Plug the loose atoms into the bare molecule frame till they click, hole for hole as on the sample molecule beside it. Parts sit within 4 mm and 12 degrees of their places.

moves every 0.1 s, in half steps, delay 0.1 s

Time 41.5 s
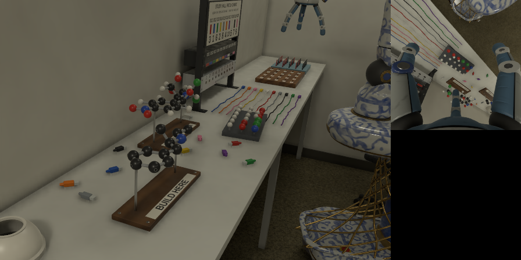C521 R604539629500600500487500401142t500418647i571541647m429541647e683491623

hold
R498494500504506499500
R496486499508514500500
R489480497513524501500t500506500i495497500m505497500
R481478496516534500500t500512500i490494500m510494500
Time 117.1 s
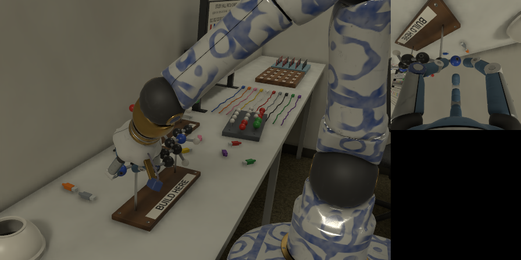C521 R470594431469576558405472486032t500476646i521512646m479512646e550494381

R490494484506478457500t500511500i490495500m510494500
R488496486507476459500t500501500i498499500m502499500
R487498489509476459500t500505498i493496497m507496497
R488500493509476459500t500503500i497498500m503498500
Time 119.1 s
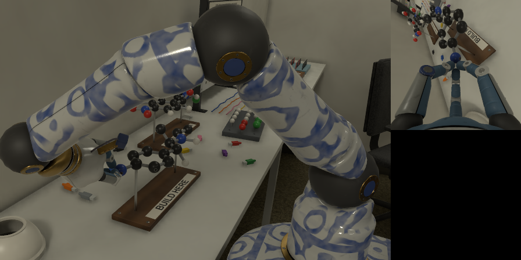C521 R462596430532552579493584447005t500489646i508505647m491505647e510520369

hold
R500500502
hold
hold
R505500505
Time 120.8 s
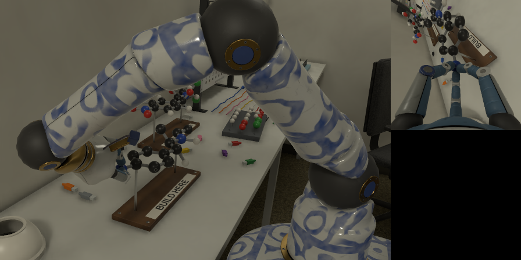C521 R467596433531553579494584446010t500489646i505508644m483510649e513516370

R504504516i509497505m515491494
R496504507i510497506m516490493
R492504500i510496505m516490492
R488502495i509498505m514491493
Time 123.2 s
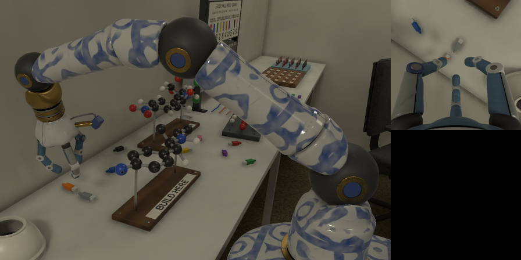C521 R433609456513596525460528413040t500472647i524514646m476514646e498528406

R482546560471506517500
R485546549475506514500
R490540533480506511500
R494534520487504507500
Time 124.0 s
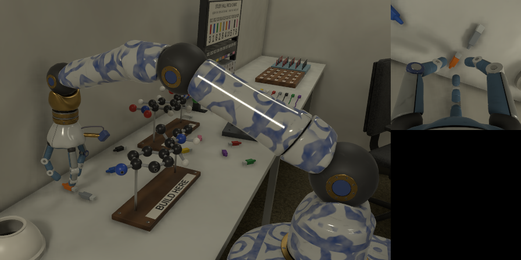C521 R428623469500600500453500412040t500472647i524514646m476514646e496541428

R502508500
R502516500
R500522500
R500522500
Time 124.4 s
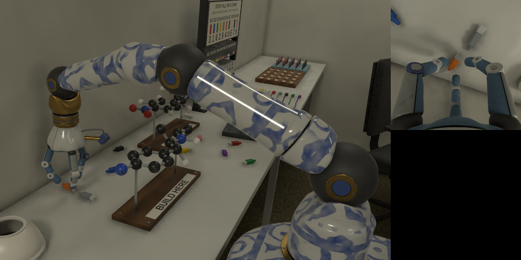C521 R428625469500600500453500412040t500472647i524514646m476514646e496542428

R500516500
R500512500
R500508500
R500504500
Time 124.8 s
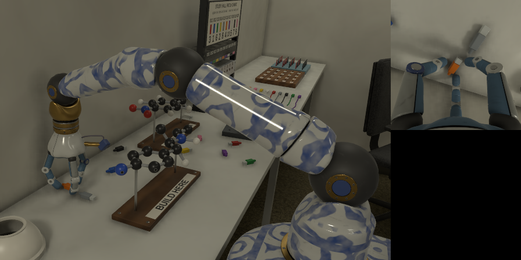C521 R428629469500600500453500412040t500472647i524514646m476514646e495543429

hold
Rt500505500i496498500m504497500
hold
Rt500505500i496498500
Rt500505500i496497500m504498500
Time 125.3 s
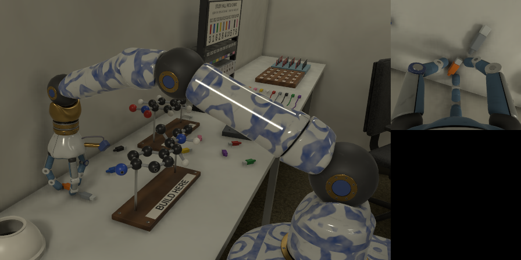C521 R428629469500600500453500412034t500476647i522513646m479512646e495543429

Rt500505500i496497500m504498500
Rt500505500i496497500m504498500
Rt500505500i496498500m504497500
Rt500505500i496498500m504497500
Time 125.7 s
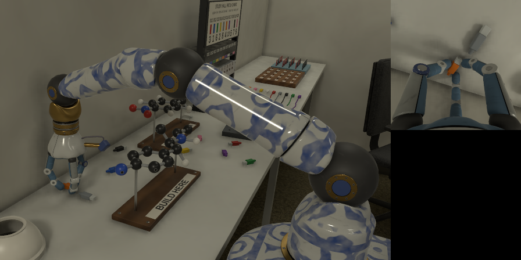C521 R428629469500600500453500412023t500481647i517510646m483510647e495543429

Rt500500499i496497500m500499500
Rt500499499i495497499m499500499
Ri495496499
Ri495497500
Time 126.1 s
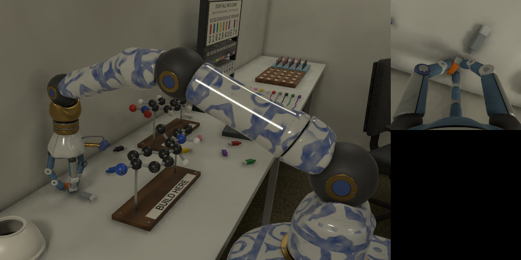C521 R428629469500600500453500412020t500481647i514509647m483510647e495543429

Ri496497500
Ri499499499
Rt500505498i495496496m505497498
Rt500508496i492494494m509495496
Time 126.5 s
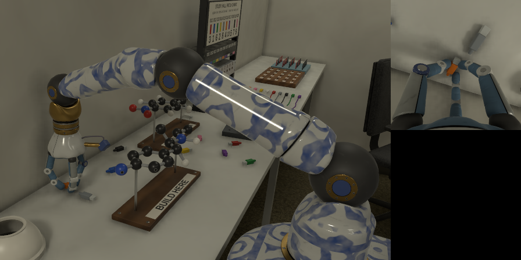C521 R428629469500600500453500412019t500480647i511507647m483510646e495543429

Rt500508497i492494495
Rt500506498i495495497m503498499
Rt500506498i496494498m500498500
Rt500507497m499498500
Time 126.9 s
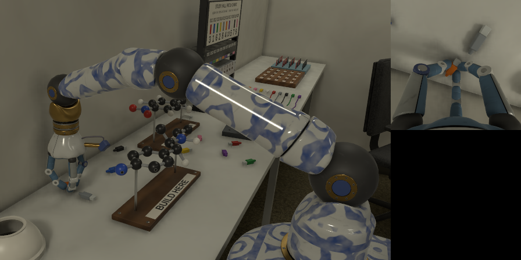C521 R428629469500600500453500412013t500482646i508507645m489508644e495543429

Ri497493497
hold
hold
R500500502500492500500
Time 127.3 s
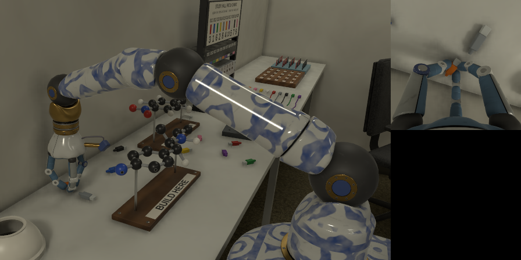C521 R428629469500600500453500412013t500482646i508507646m488508645e495543429

R503498503500482500500i498492498
R503498503500472500500
R503498503500466500500
R503500505500464500500
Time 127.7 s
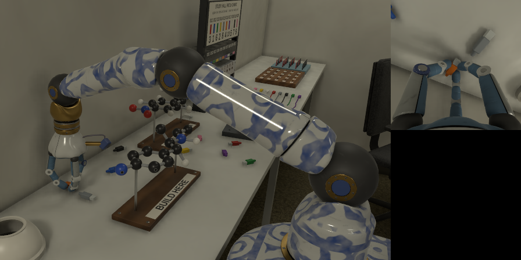C521 R429629470500600500464500407013t500482646i509507646m488508644e495543430

R503500505500464500500
R504498507500464500500
R503498505500464500500t500508496m498498500
R505500505500464500500t500509496i497491496m499497500
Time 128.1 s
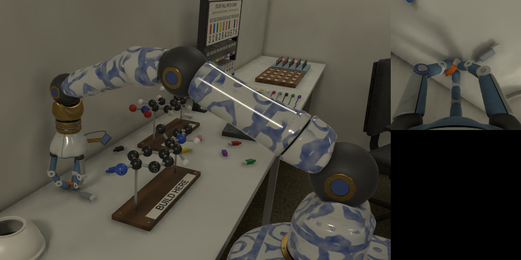C521 R429629471500600500492500400013t500482646i509507646m488508644e496543432

R505500505500464500500i496491496m500497500
R503500505500468500500t500510496i495490495m501496499
R501500504500474500500m502496498
R501500504500480500500t500509496i495489495
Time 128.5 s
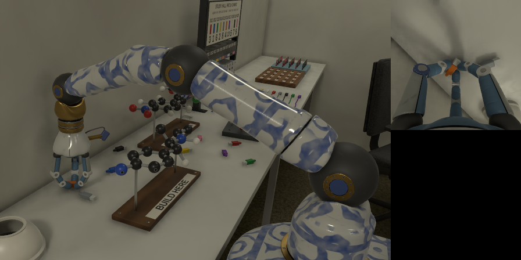C521 R430629472500600500518500402013t500482646i509506646m488507645e498543433

R503500503500488500500i496489495m501496499
Rm500497499
hold
R500500500500500500500
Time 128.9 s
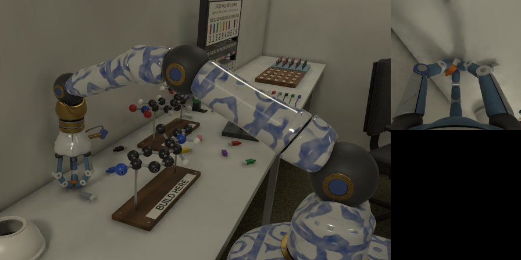C521 R431629473500600500528500404013t500481646i509506645m488507644e498543434

hold
Rt500508497i496494497m500497500
Rt500503499i499498499m500499500
Rt500499500i501500500m499500500
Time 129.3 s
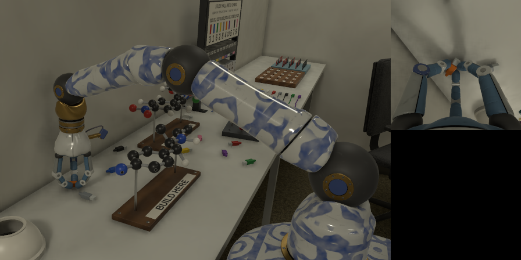C521 R430629473500600500528500404013t500481647i509506645m488507644e498543434

Rt500498500i502500500m499501500
Rt500498500i502500500m498501500
R500500500t500498500i503500500m497501500
Rt500494500i507503500m494503500
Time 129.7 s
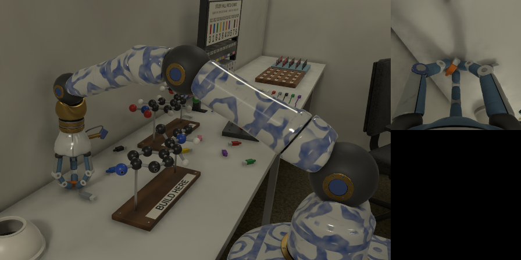C521 R430629472500600500528500404017t500479647i510507646m487508644e498543434

Rt500491500i512506501m491505502
Rt500491500
hold
Rt500499500i504502500
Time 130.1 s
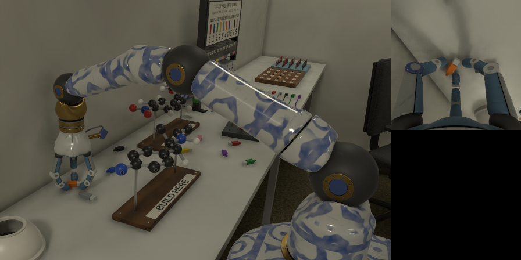C521 R430629473500600500528500404037t500470647i521512646m479512646e498543434

Rt500503500
Rt500504500m499501500
hold
hold
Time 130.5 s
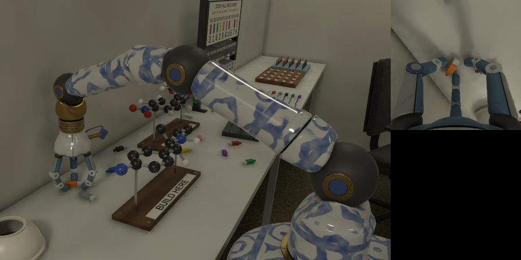C521 R430629473500600500528500404038t500472647i523513646m477513646e498543434

R500488500
R500478500
R502470500e502486491
R503464503500504502500
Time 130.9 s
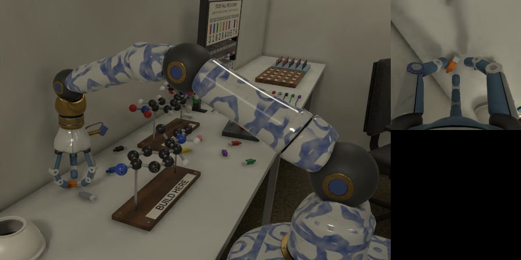C521 R431626473500600500528500404038t500473647i523514646m477514646e498542434

R513452513503510505500t500504499i496498499m504497499
R531442525504518507500t500501500i499500500m500500501
R549438542504524509500
R563440555505526511500m499501501
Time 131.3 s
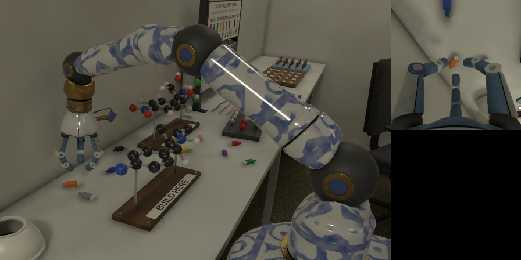C521 R435615477495600503518503402035t500475646i522513646m478513646e502533433

R572444559505528513500
R579450561505528511500
R583458562505528511500
R585464564505530511500
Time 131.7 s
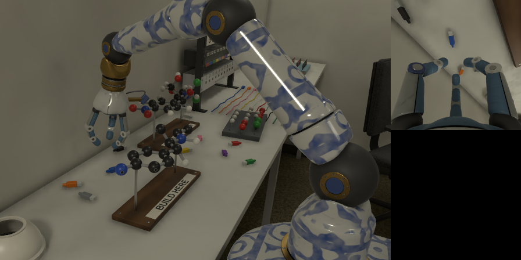C521 R451603490487599509497508400036t500474647i522513646m477513647e515518433

R587468563503530512500
R587472563503528512500e548470501
R587478563503528512500
R589480561503530514500
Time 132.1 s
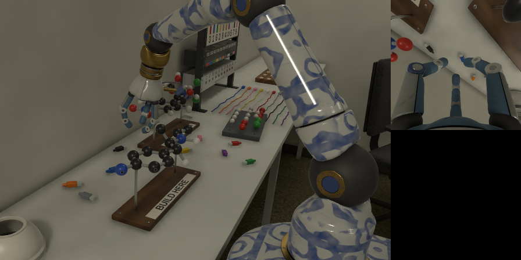C521 R470597504480597515474509404036t500474647i522513646m477513647e528509434

R591484562503530514500
R591488562503530512500
R591492562503530512500
R593494560503530514500
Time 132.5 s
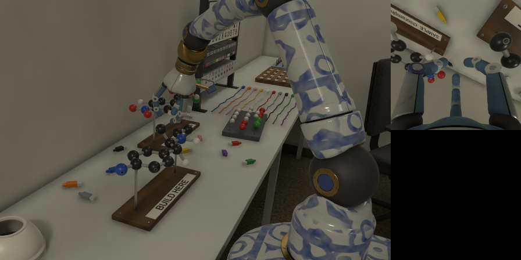C521 R490594518474594522451507413036t500474647i522513646m477513647e538505436

R593498560503530514500
R593502560503530514500
R593506560501530514500
R593508560502532516500
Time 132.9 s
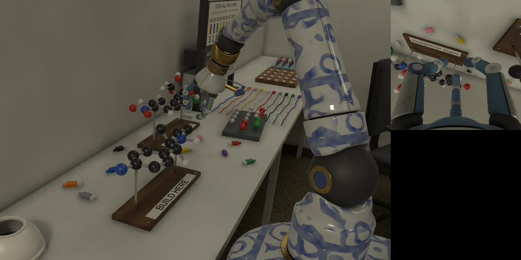C521 R511594531470590531432502427036t500474647i522513646m477513647e547504440

R591512560504532516500e527510528
R591514560504532516500e528514530
R589518561504532516500e535518535
R591522560504532518500e538522536
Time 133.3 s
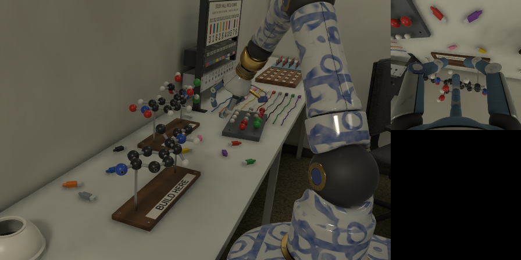C521 R531596545468586540416494445036t500474647i522513646m477513647e554507446

R589526561506532517500
R585528562506532517500
R581532563507532519500
R579536561507532521500
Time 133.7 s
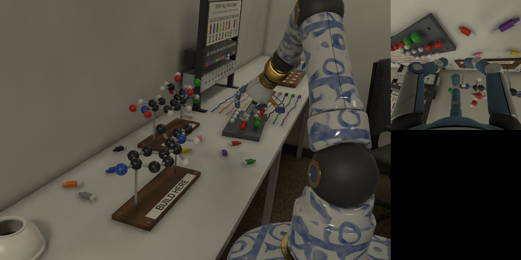C521 R550602559468580550407484467036t500474647i522513646m477513647e562513455

R572540559507532519500
R561542557507530519500
R546542553508526517500
R534538547508524515500
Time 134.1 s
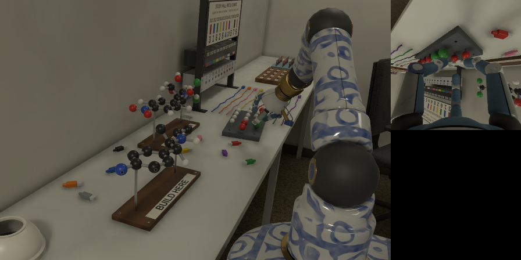C521 R565611572469573561405471488036t500474647i522513646m477513647e572523464

R515532537505518513500
R503526528504512509500
R498514517
hold
